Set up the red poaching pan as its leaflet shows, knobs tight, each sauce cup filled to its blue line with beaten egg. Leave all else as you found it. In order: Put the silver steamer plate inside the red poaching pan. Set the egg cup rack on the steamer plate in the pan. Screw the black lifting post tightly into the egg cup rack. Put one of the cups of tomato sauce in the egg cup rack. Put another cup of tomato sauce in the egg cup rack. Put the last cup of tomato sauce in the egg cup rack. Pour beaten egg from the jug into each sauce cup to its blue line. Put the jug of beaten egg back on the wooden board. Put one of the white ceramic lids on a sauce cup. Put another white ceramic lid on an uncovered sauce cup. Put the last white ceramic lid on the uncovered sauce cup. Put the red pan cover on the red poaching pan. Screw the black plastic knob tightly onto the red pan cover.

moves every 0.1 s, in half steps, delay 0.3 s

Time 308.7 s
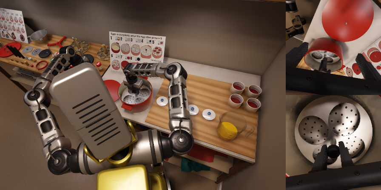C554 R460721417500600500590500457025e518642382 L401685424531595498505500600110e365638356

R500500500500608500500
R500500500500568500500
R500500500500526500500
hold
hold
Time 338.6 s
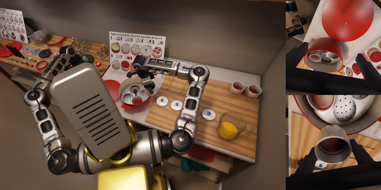C554 R483699409517598503483500598073e542644377 L401685425531595498505500600110e365638356

R389500518502498500500
R406498515
R431498512
R464498508
hold
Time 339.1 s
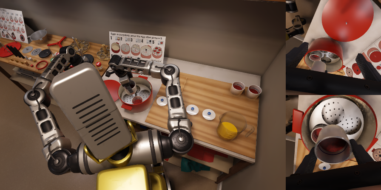C554 R456699413518598503482500598073e512645383 L401685425531595498505500600110e366638356

hold
R502500500
R500504500
R500524500
R500548500
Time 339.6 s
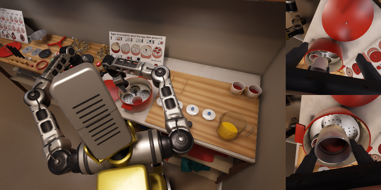C554 R446699415517598504481500598073e502645382 L401685425531595498505500600110e366638356

R502572500
R502582500
R502578500
R500566500
R500550500
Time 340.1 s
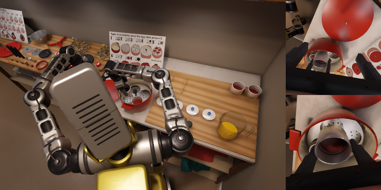C554 R446710415517598503481500598073e502650382 L401685425531595498505500600110e365638356

R500534500
R500526500
R500522500500498500517
R500514500
hold
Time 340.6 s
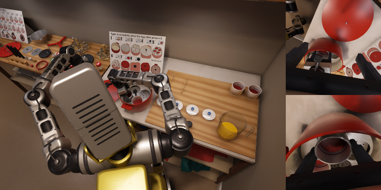C554 R446725415517598503481500598073e501658382 L401685425531595498505500600110e365638356

hold
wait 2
R500468500
R504434501
R520410500
R543408500
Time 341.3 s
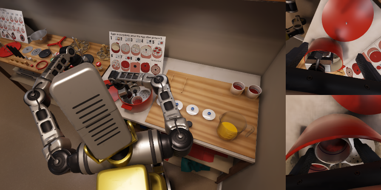C554 R446727415517598504480500598090e501660382 L401685425531595498505500600110e365638356

R575430502500498498500
R599460502
R614486501499498496500e603482492
R618496501499496496500e600484486
R618500501501496496500
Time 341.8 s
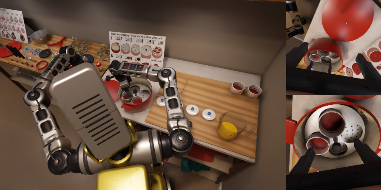C554 R455708415518598504480499598090e511649383 L401685424531595498505500600110e366638356

R618500501501496496500
R616502501499498496500
R615502503499498496500
R615502503501496496500
R618502501501496496500
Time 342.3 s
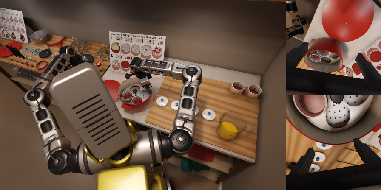C554 R483706415520598506477499597090e539646379 L401685424531595498505500600110e365638356

R618504501501498496500
R616504501501498496500
R616506501501496496500
R616506501501496496500
R618506501501498496500e546502447
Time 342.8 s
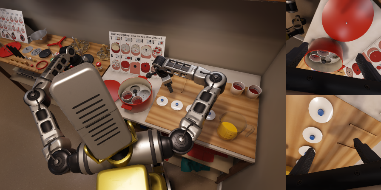C554 R517706416523597507474499597090e560648367 L401685424531595498505500600110e365638356

R618506501501498496500
R615506503501496496500
R616506501501496496500
R615506503501498494500
R616506501501498494500
